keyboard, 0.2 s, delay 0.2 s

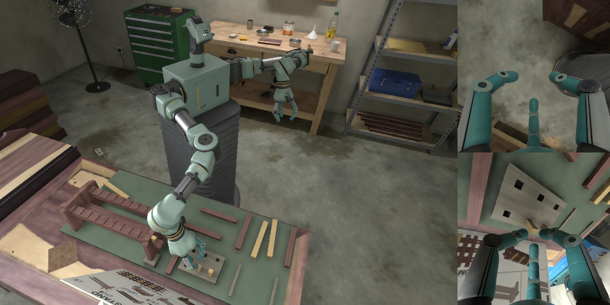R -94 864 397, 34 93 -13, 87 -37 -33, 23, tips 0 -19 146, 17 10 146, -17 10 146. L 291 696 1046, 14 97 -22, -81 -2 -59, 59, tips 0 37 146, 33 -19 147, -33 -19 147. Base. Camera 969, 2 67 74, 100 -3 0

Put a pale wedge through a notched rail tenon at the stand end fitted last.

R> d2 f12 s1 i1 j5 x1
